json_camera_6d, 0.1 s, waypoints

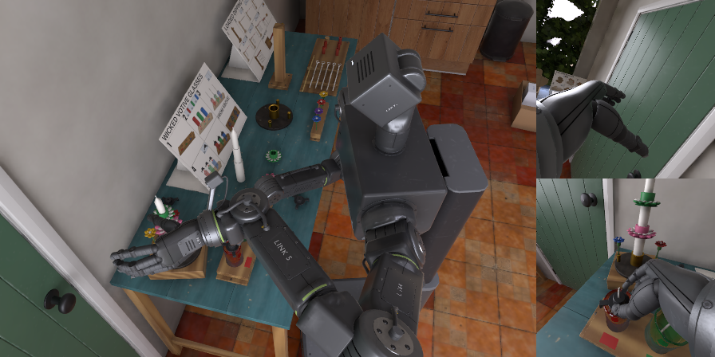R -111 191 1301, -10 95 28, -97 -15 17, 19, tips 13 17 104, 13 61 105, 6 36 62, -8 34 55, -18 33 50. L -225 100 721, -90 -5 43, 37 -59 71, 81, tips 13 10 103, 18 -89 104, 3 -89 105, -11 -90 102, -24 -88 86. Base. Camera 2066, -5 -62 -78
{"right": {"position": [-0.111, 0.191, 1.301], "rotation": [-0.207, 0.259, -0.944, -0.973, -0.151, 0.172], "gripper": 0.019, "thumb": [0.013, 0.017, 0.104], "index": [0.013, 0.061, 0.105], "middle": [0.006, 0.036, 0.062], "ring": [-0.008, 0.034, 0.055], "little": [-0.018, 0.033, 0.050]}, "left": {"position": [-0.225, 0.100, 0.721], "rotation": [-0.218, -0.803, -0.555, 0.368, -0.595, 0.715], "gripper": 0.081, "thumb": [0.013, 0.010, 0.103], "index": [0.018, -0.089, 0.104], "middle": [0.003, -0.089, 0.105], "ring": [-0.011, -0.090, 0.102], "little": [-0.024, -0.088, 0.086]}, "base": [0.000, 0.000, 0.000]}

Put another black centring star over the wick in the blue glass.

{"right": {"position": [-0.133, 0.133, 1.309], "rotation": [-0.285, 0.246, -0.927, -0.946, -0.227, 0.231], "gripper": 0.022, "thumb": [0.013, 0.015, 0.104], "index": [0.013, 0.063, 0.105], "middle": [0.006, 0.037, 0.061], "ring": [-0.008, 0.035, 0.055], "little": [-0.017, 0.033, 0.050]}, "left": {"position": [-0.225, 0.100, 0.722], "rotation": [-0.217, -0.803, -0.555, 0.369, -0.593, 0.716], "gripper": 0.081, "thumb": [0.013, 0.010, 0.103], "index": [0.018, -0.089, 0.104], "middle": [0.003, -0.089, 0.105], "ring": [-0.011, -0.090, 0.102], "little": [-0.024, -0.088, 0.086]}, "base": [0.001, 0.000, 0.000]}
